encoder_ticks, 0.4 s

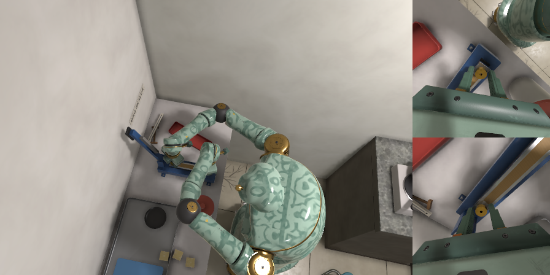R joints 94 32 -73 96 -146 122 142, 578 -147 86, 7 1 -100, -84 55 -5, 33. L joints 121 -17 -104 85 -101 88 -79, 401 -156 86, 0 0 -100, -47 88 0, 33. Torso joints 160. Base. Camera 313 366 1494, 9 -44 -90, -97 -25 2
3120,2414,1214,3144,391,3431,3666,33,3428,1856,870,3017,897,3053,1147,33,160,0,0,2048

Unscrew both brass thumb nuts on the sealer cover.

3115,2412,1225,3143,379,3445,3739,0,3426,1857,875,3015,892,3060,1062,0,159,0,0,2048
